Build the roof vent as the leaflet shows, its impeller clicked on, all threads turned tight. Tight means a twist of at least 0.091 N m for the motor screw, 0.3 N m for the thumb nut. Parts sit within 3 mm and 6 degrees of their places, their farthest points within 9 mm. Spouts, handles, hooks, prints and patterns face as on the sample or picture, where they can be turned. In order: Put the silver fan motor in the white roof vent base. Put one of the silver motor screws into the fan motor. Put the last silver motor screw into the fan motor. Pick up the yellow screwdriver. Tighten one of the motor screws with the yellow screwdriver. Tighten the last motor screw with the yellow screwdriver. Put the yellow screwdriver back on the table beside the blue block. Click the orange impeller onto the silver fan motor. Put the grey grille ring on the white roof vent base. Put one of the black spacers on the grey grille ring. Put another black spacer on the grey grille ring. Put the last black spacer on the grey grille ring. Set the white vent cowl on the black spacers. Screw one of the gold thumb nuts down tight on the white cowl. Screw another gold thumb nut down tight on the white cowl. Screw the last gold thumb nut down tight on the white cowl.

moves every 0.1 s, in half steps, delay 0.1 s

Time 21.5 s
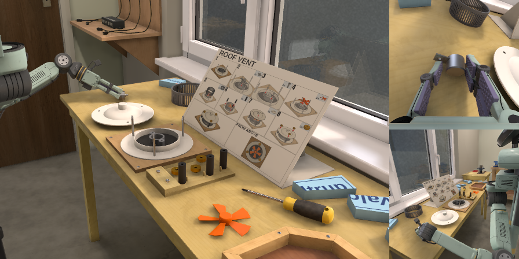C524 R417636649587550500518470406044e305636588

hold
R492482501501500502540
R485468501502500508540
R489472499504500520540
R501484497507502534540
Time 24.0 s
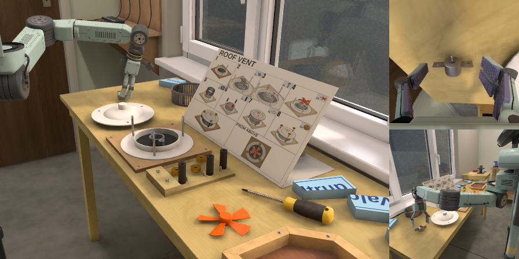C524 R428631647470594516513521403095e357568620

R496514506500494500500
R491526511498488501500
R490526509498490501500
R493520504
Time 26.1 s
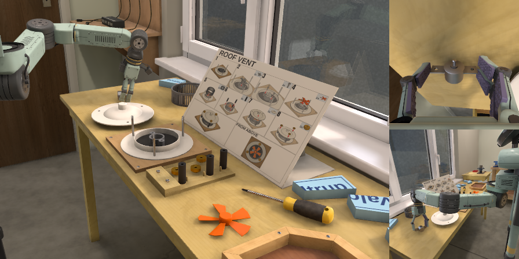C524 R426637649469594514519520404085e357571621

R497482499502502480500
R496480499503502470500
R496482499503502463500
R496486501504502461500
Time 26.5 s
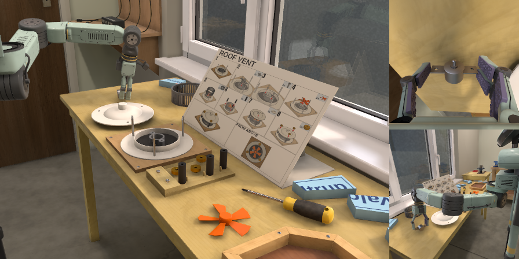C524 R425634649482597515520519404085e348571620

R496490499505502463500
R496494499504504461500
R496494499502504461500
R494496500502504461500
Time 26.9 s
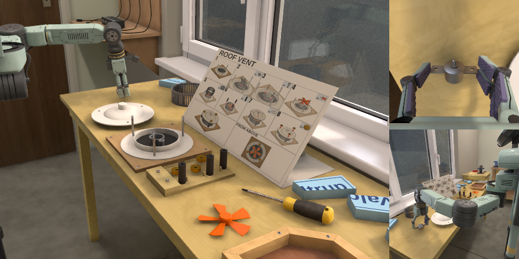C524 R425632649511598519523515404085e330576617

R496498499504502461500
R496500499504502461500
R496500499504504461500
R496502499504504461500
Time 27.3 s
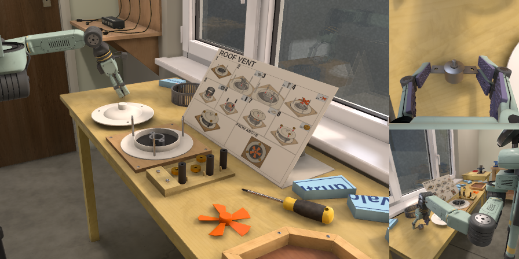C524 R423631649540590520525511404085e313588610

R496504499504502461500
R494504500505502463500
R496504499505502463500
R496506499504502461500
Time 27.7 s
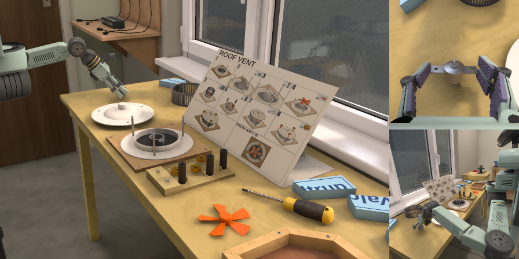C524 R422632649564573522526507404085e302605600

R496506499504504461500
R496506499507504462500
R496508501505502463500
R497508499505502463500
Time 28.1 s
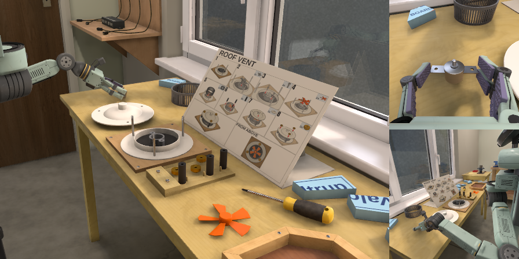C524 R421633648583551523525503403085e297625587

R497506499503502470500
R498502501503502482500
hold
hold
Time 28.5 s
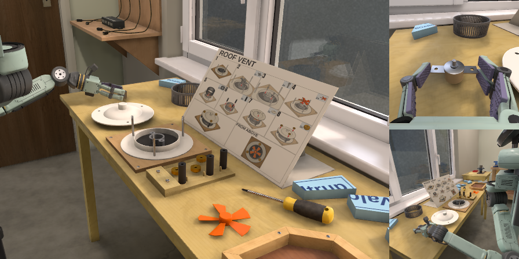C524 R421634648592531523524500403085e300641577

hold
R500506500e509514495
R500512500e514524491
R500510500e510516492
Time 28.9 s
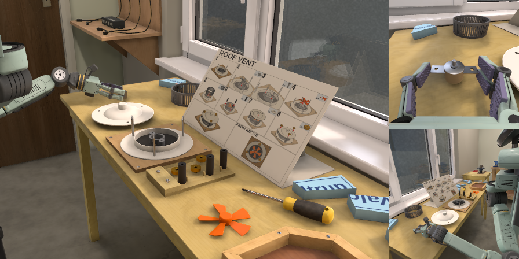C524 R421635649592531522523500403085e300642576

Re503504497
hold
hold
R500502500499500503510
